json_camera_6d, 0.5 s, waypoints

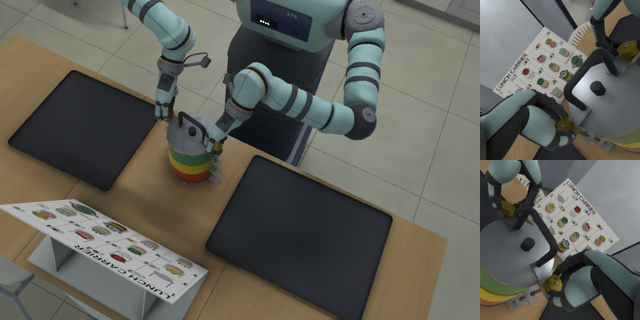R -188 -128 1138, -8 49 87, -37 79 -48, 19, tips 11 25 104, 20 58 105, 5 56 104. L -58 -37 1098, -8 49 87, 68 -61 41, 20, tips 13 -24 105, 20 -55 105, 5 -57 106. Base. Camera 1125, 8 -49 -87
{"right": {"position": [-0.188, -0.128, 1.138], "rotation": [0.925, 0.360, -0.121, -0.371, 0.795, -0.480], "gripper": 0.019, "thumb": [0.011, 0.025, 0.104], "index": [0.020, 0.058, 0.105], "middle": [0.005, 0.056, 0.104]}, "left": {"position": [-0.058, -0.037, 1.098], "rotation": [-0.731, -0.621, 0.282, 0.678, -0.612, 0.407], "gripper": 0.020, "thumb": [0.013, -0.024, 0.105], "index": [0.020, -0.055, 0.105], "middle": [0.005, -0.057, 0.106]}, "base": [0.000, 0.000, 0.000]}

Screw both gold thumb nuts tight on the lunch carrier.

{"right": {"position": [-0.186, -0.127, 1.137], "rotation": [0.276, 0.847, -0.454, -0.958, 0.202, -0.205], "gripper": 0.005, "thumb": [0.012, 0.029, 0.103], "index": [0.020, 0.055, 0.105], "middle": [0.005, 0.054, 0.104]}, "left": {"position": [-0.056, -0.036, 1.097], "rotation": [-0.129, -0.866, 0.483, 0.988, -0.071, 0.137], "gripper": 0.004, "thumb": [0.014, -0.028, 0.103], "index": [0.020, -0.053, 0.104], "middle": [0.006, -0.054, 0.104]}, "base": [0.000, 0.000, 0.000]}
